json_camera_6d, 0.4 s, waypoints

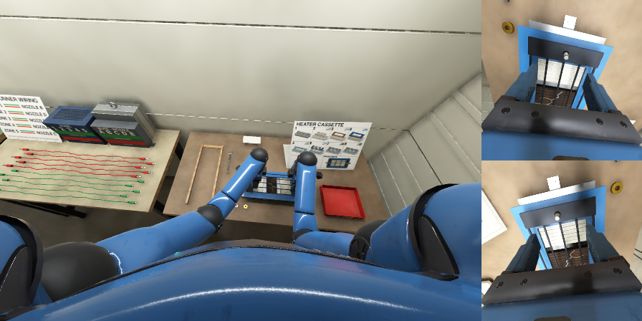R 277 117 859, 0 53 85, -12 84 -53, 77. L 78 101 868, 0 54 84, 7 -84 53, 77. Base. Camera 896, 0 -53 -85
{"right": {"position": [0.277, 0.117, 0.859], "rotation": [0.993, 0.095, -0.066, -0.116, 0.840, -0.530], "gripper": 0.077}, "left": {"position": [0.078, 0.101, 0.868], "rotation": [-0.997, -0.062, 0.037, 0.072, -0.842, 0.535], "gripper": 0.077}, "base": [0.000, 0.000, 0.000]}

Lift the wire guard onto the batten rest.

{"right": {"position": [0.277, 0.133, 0.884], "rotation": [0.995, 0.083, -0.056, -0.100, 0.843, -0.528], "gripper": 0.077}, "left": {"position": [0.078, 0.117, 0.893], "rotation": [-0.996, -0.073, 0.052, 0.089, -0.845, 0.528], "gripper": 0.077}, "base": [0.000, 0.000, 0.000]}
